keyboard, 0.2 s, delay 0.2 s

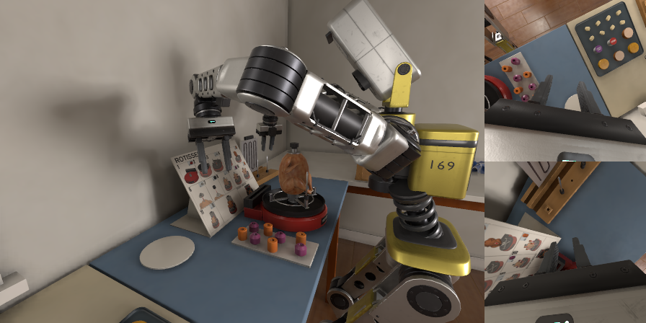R 113 207 1081, -8 97 24, 95 -1 33, 28. L -66 146 534, 15 91 -38, -94 0 -35, 48. Base. Camera 435, -1 24 97, 100 3 0

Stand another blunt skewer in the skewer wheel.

R> a11 f19 w41 q5
